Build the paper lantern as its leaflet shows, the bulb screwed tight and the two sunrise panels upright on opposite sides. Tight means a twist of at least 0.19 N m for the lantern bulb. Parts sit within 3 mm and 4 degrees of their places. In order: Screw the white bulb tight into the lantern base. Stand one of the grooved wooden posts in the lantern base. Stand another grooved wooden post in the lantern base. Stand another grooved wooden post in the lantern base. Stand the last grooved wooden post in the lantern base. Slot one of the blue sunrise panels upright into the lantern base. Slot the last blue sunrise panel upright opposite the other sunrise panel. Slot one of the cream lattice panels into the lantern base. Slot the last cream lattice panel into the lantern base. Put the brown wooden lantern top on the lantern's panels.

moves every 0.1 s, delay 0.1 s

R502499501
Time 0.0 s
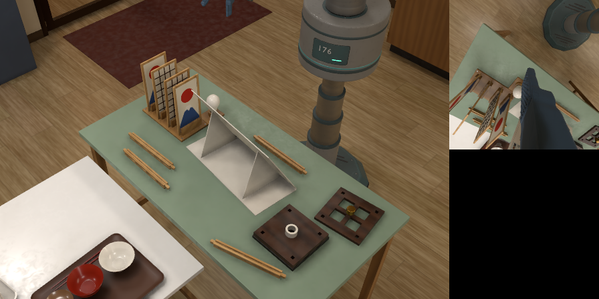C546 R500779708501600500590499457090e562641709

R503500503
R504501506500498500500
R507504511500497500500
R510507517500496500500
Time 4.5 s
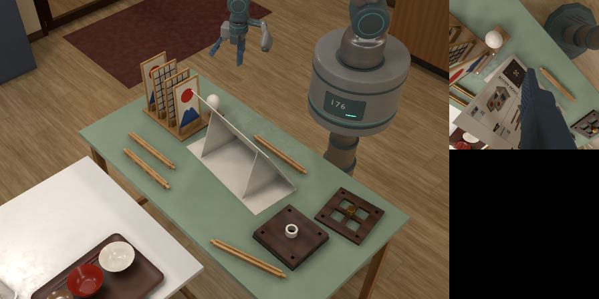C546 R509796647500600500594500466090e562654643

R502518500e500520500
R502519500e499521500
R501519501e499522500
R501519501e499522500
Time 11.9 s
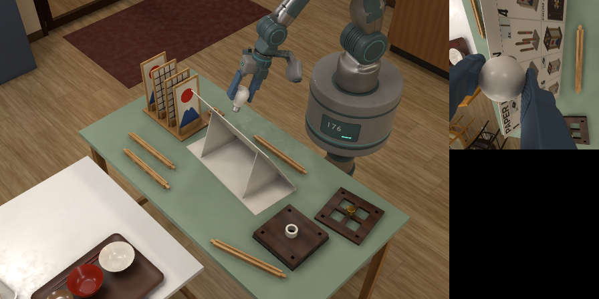C546 R515787587472595486590531529053e598663629

R513485438497485502500
R513490437498484502500
R513496437498484502500
R514502438499485501500
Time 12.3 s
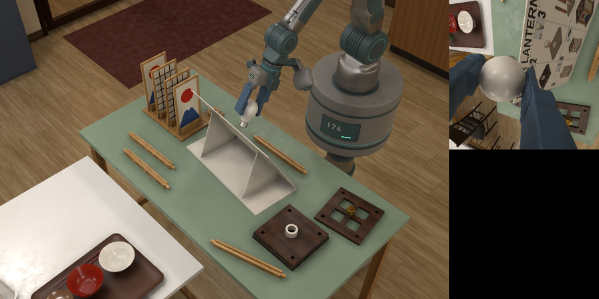C546 R520781561472593477581536547053e599664624

R517510440500485500500
R519517442502485499500
R520526447503486498500
R522534452505486497500
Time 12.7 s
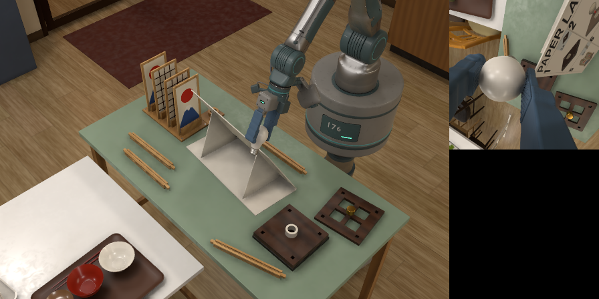C546 R528786533478594474567534566053e591670606

R524541459506487497500
R526545466508488496500
R528549473509488495500
R529551479510489494500
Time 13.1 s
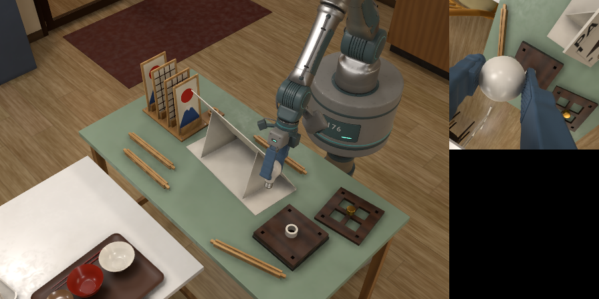C546 R536802518486597480557524579053e586678592

R529552486510491495500
R528549491510492495500
R524542496508493496500
R517534499506495497500
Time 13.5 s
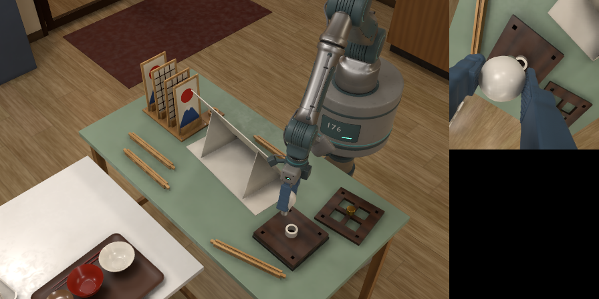C546 R548824511496600494546507589053e583691574

R511524501503497498500
R505516501
R502507501500500499500
hold
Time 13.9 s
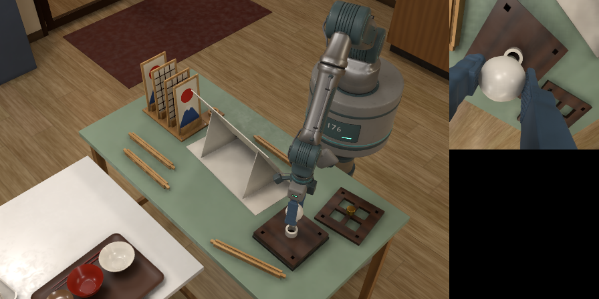C546 R553836510500600500541500591053e582699567

hold
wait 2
R500500501
R500502502
R500504502
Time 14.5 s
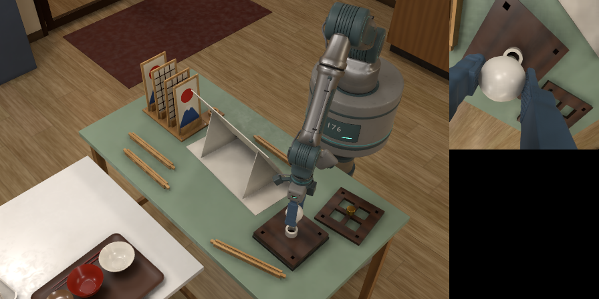C546 R553836510500600500541500591053e581700567

R500504502
R500504502
R500504502
R500505501
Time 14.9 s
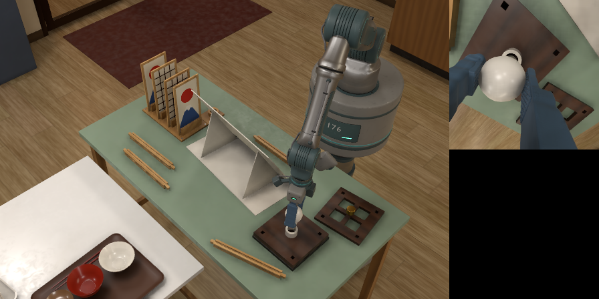C546 R553839511500600500541500591053e581701566

R500504501
R501504501
R501504501
R501504501
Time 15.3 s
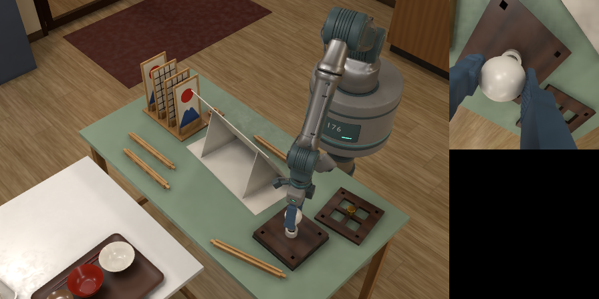C546 R553841511500600500541500591053e580702565

R500504501
R500504501
R500503501
R500503501
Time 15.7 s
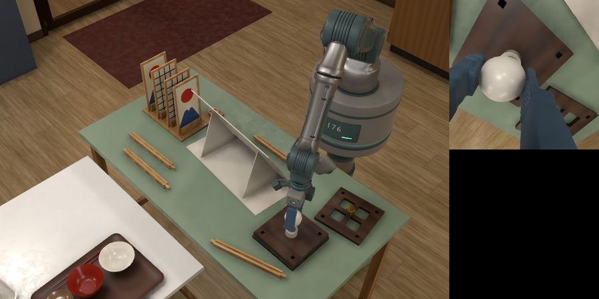C546 R553844511500600500541500591053e580704564

R501504501
R500499501
hold
hold
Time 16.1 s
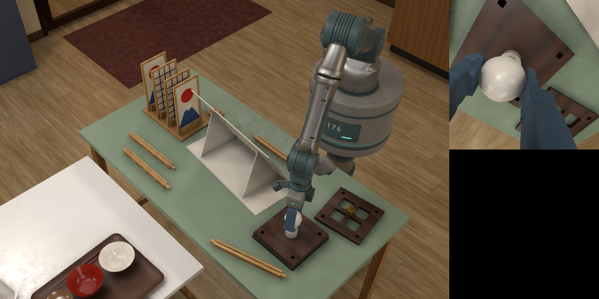C546 R553844511500600500541500591053e579704564

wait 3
R503499500500511500500
R505499498500523500500
R507499496500537500500
R508499493500548500500
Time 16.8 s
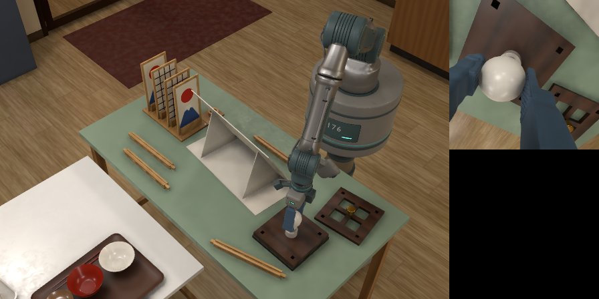C546 R554844510500600500556500583053e580704564

R508499491500553499500
R506499489499554499500
R503499488498554499500
R500499488498554500500
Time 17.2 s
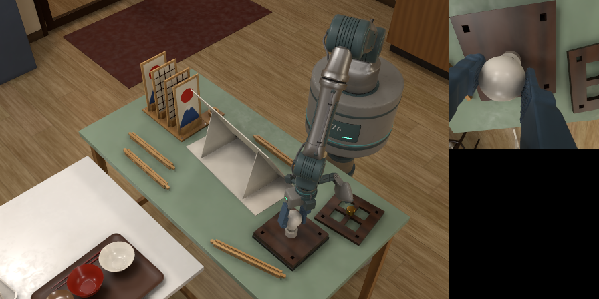C546 R557844506500600502597500522053e582706561

R498499488499554500500
R495499489499554500500
R493499490498554500500
R491499492498554501500
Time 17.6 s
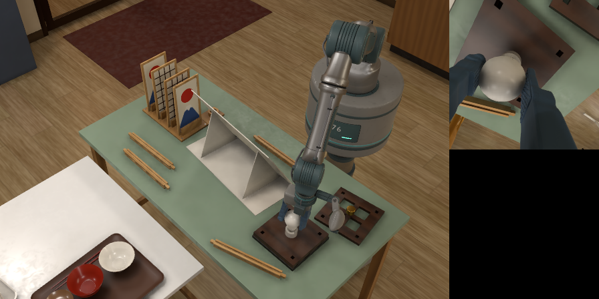C546 R555845501501600501577500437053e581710559

R490499494499554501500
R489499497499554501500
R488499499499554501500
R488498502499555501500
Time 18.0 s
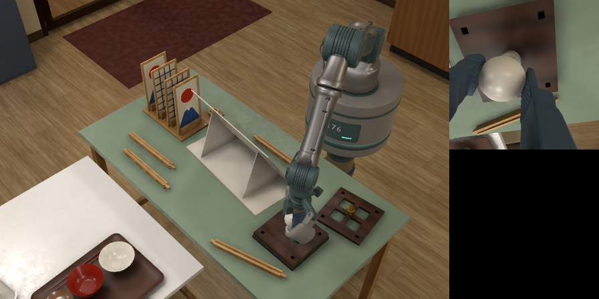C546 R551845498501600501518501402053e579711559

R488499504500555501500
R489499507500554501500
R490498509500554501500
R492499510500552501500
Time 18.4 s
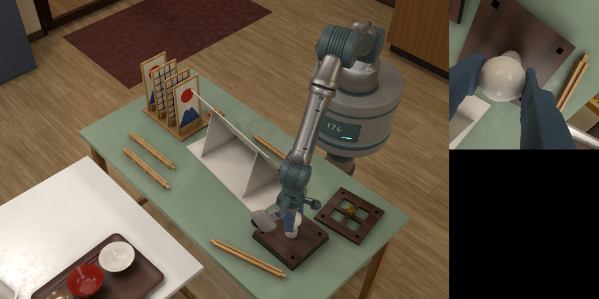C546 R546845500501600500441501420053e576712560

R495498509500542501500
R497498507501529501500
R499498504501515501500
R500498502501506501515
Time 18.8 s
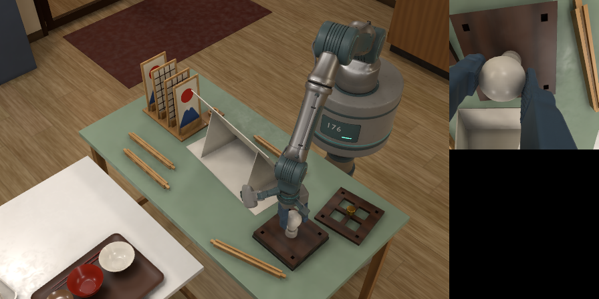C546 R544845503501600500405501470053e575711561

R500498501500502500513
hold
hold
R501499501500498501500
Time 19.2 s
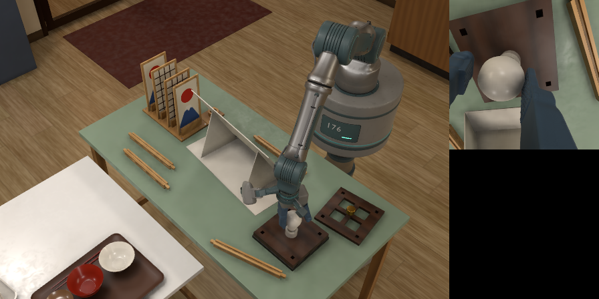C546 R544845503501600500403501475066e575711562

R500499498500489501500
R499499494500478500500
R502499491500463500500
R507499490500452500500
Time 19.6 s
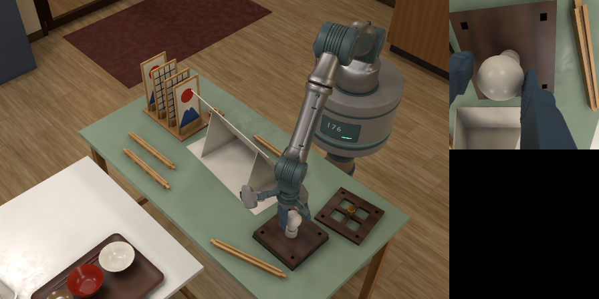C546 R543845502500600500408500460066e575712561

R512499491500447500500
R514499492500445500500
R515499495500445500500
R515499499500446500500
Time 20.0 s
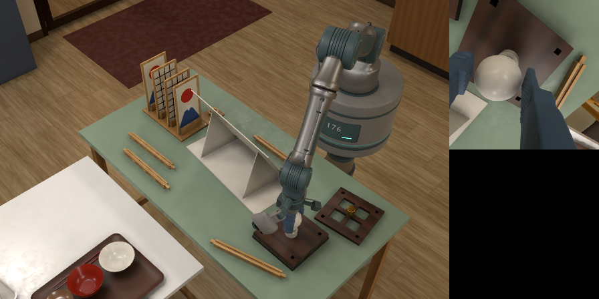C546 R547845498500600501461501408066e577713559

R515498502500446499500
R514498505500446499500
R513499507500446499500
R512499510500446499500
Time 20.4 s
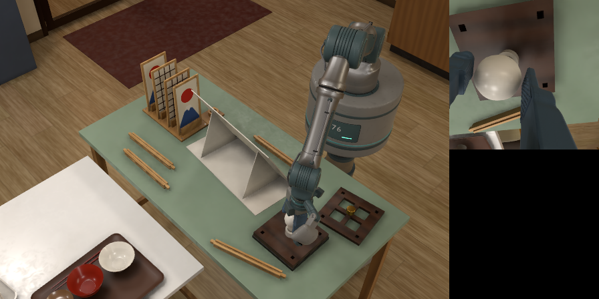C546 R553845498500600501540501408066e581711558

R511498512500446499500
R508498514500446500500
R505499515500446500500
R502499516500446499500
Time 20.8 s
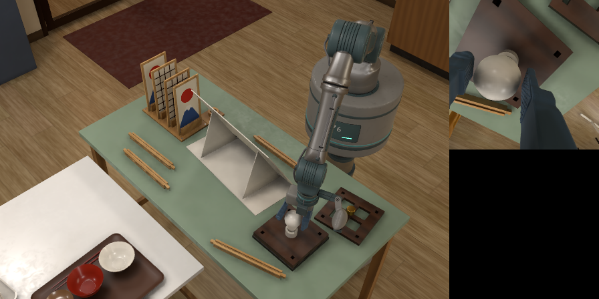C546 R558845502500600500594501466066e583708560

R498499515501446499500
R495498515501446500500
R493499514500446500500
R491499512500447500494
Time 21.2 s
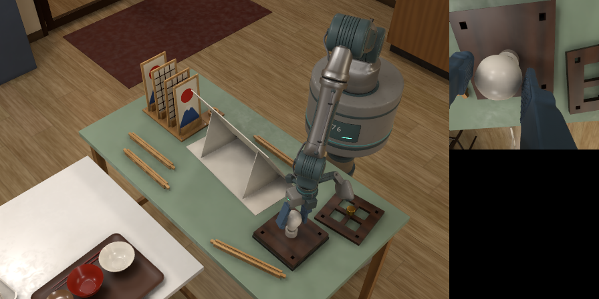C546 R557845508500600500590500545066e582705562

R491499507501457500500
R493499502501470500483
R496499500501485500500
R499499502500495500500
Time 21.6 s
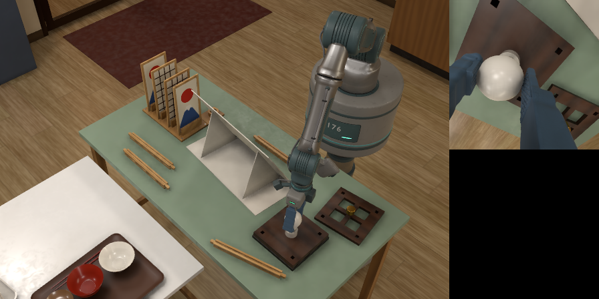C546 R553845511500600500545500589054e580704564

hold
R501499501501501500495
hold
hold
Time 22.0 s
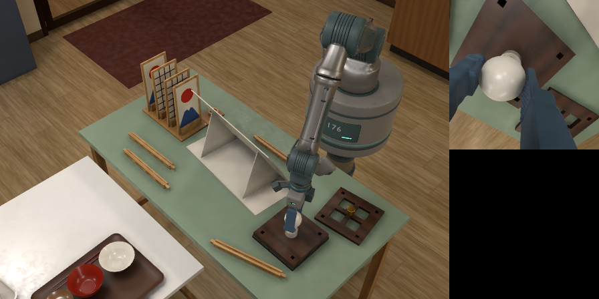C546 R553845511500600500541500591053e579704564

hold
hold
R500499502
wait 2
R503499501500510500500
R505499500500523500500
R507499497500538500500
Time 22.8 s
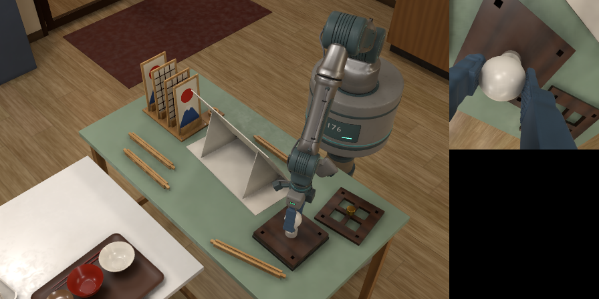C546 R554845511500600500551500586053e580704564

R508500494500549500500
R508499492499554499500
R506499490499555499500
R503499489499555500500
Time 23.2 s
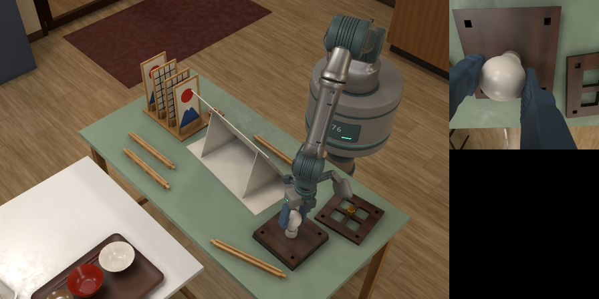C546 R557845507500600501595500532053e582705562

R500499489499555500500
R498499490498555500500
R495499490498555501500
R493499492499555501500
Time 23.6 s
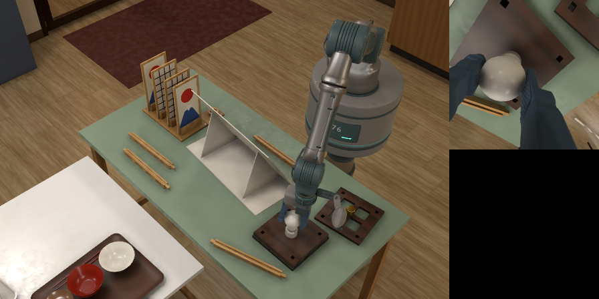C546 R556845501500600501584500445053e581709559

R491499493499555501500
R490499495499555501500
R488499498499556501500
R488499500500556501500
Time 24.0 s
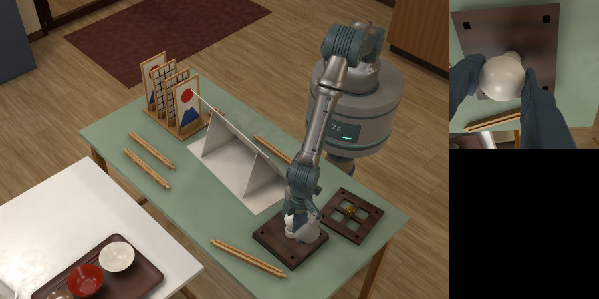C546 R552845498501600501528501404053e580711559

R488499503500555501500
R488499505500555501500
R489499508500555501500
R490499510501555501500
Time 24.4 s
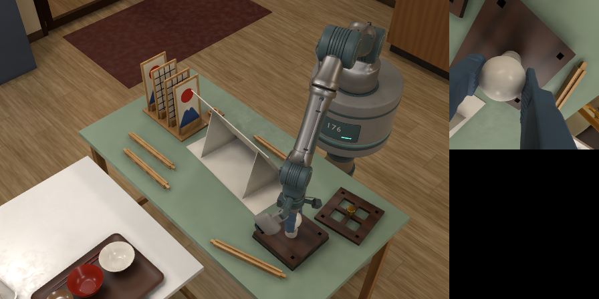C546 R546845500501600500440501420053e576712560

R492499511501552501500
R495499510501542501500
R497499508501530501500
R499499505501516501500
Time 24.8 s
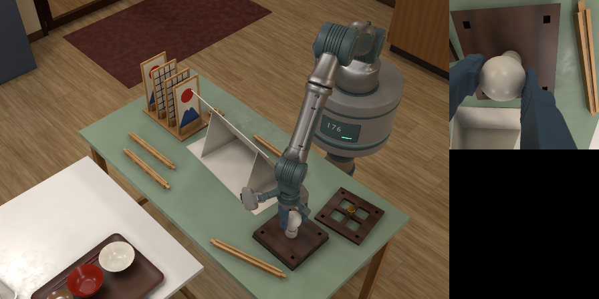C546 R544845503501600500406501466053e575711561

R500499503500506501514
R500499502500501501513
hold
hold
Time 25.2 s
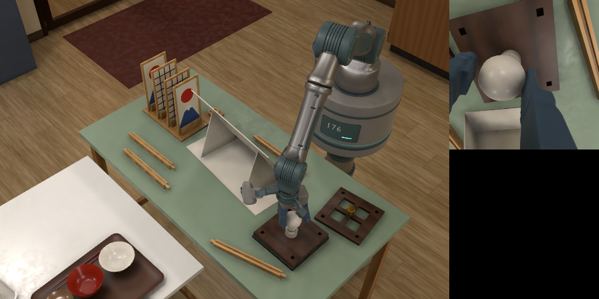C546 R543845504500600501403500476066e575711561

R501498500500498500500
R500498497500489500500
R499499494500477500500
R502499491500463500500
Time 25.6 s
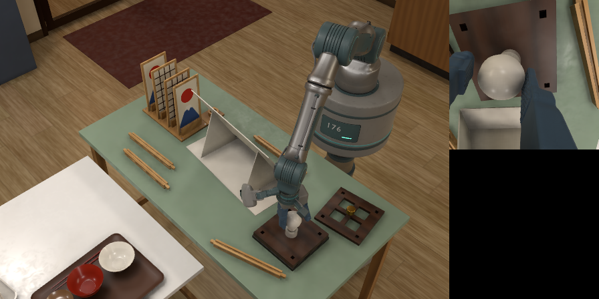C546 R543845503500600501406501465066e575711561

R507499489500452500500
R512499490500447500500
R514498493499446500500
R514498496499446500500
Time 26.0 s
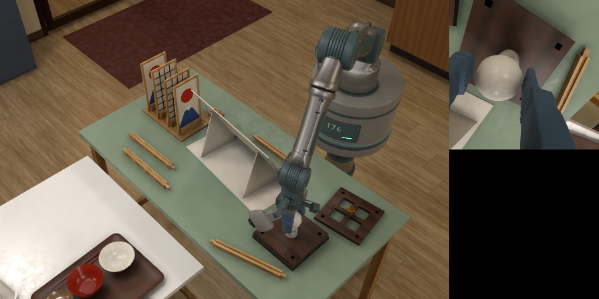C546 R547845498500600501452501412066e576713559

R515499499500445500500
R516499501500445499500
R515498504500446499500
R513498508500446499500
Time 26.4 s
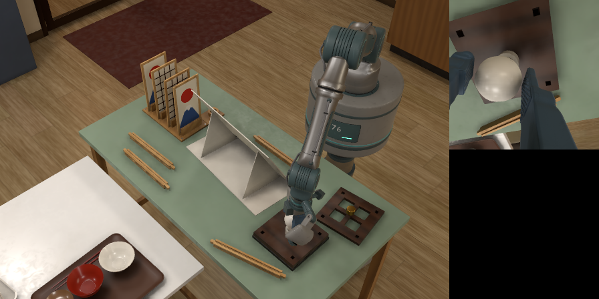C546 R553845498500600501531501405066e580712558

R512499510500446500500
R510499512500446500500
R507499513500446499500
R504498515500446499500
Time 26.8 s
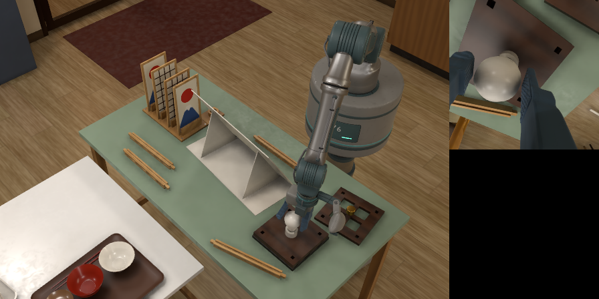C546 R557845502499600500590501457066e583709559

R501499516500446499500
R499499516501446500500
R496499515501446500500
R494498514501446500500
